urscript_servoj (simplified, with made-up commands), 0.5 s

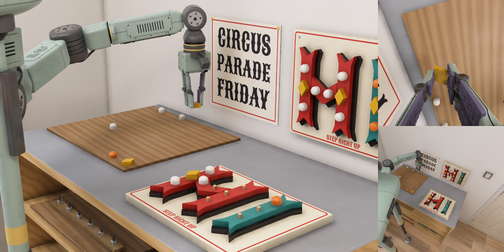R joints -13 101 84 72 81 99 71, 787 -240 105, 0 0 -100, -76 65 0, 22. Torso joints 615. Base. Camera -750 -964 556, 86 42 -30, 43 -90 -1
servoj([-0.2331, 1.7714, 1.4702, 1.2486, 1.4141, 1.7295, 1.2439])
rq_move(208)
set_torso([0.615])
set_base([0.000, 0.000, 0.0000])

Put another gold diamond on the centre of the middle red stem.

servoj([-0.1919, 1.7941, 1.4332, 1.5465, 1.3471, 1.7132, 0.5668])
rq_move(228)
